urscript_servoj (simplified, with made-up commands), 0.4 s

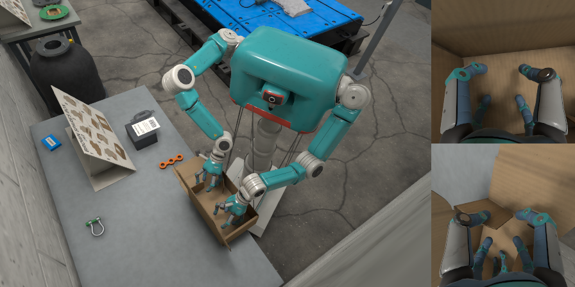R joints 94 26 -115 102 50 -59 -15, 479 -86 903, 52 -4 -85, -55 75 -37, 57, tips 0 -36 123, 36 0 123, 0 34 123, -37 0 123. L joints 35 0 -21 78 14 -78 137, 556 53 879, 43 -26 -87, 17 -92 35, 70, tips 0 43 123, 43 0 123, 0 -41 123, -41 0 123. Torso joints 527. Base. Camera 965 198 1953, -53 -28 -80, -52 85 5
right: servoj([1.6406, 0.4515, -2.0063, 1.7801, 0.8798, -1.0257, -0.2558])
right: rq_move(139)
right: set_thumb([0.000, -0.036, 0.123])
right: set_index([0.036, 0.000, 0.123])
right: set_middle([0.000, 0.034, 0.123])
right: set_ring([-0.037, 0.000, 0.123])
left: servoj([0.6138, 0.0010, -0.3584, 1.3656, 0.2456, -1.3696, 2.3825])
left: rq_move(114)
left: set_thumb([0.000, 0.043, 0.123])
left: set_index([0.043, 0.000, 0.123])
left: set_middle([0.000, -0.041, 0.123])
left: set_ring([-0.041, 0.000, 0.123])
set_torso([0.527])
set_base([0.000, 0.000, 0.0000])

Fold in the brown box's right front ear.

right: servoj([1.6581, 0.5255, -2.0143, 1.8579, 0.8632, -1.0272, -0.2506])
right: rq_move(136)
right: set_index([0.035, 0.000, 0.123])
right: set_middle([0.000, 0.036, 0.123])
left: servoj([0.6009, 0.0009, -0.3593, 1.3310, 0.2488, -1.3259, 2.3727])
left: rq_move(67)
left: set_middle([0.000, -0.064, 0.123])
left: set_ring([-0.062, 0.000, 0.123])
set_base([0.000, 0.000, -0.0003])
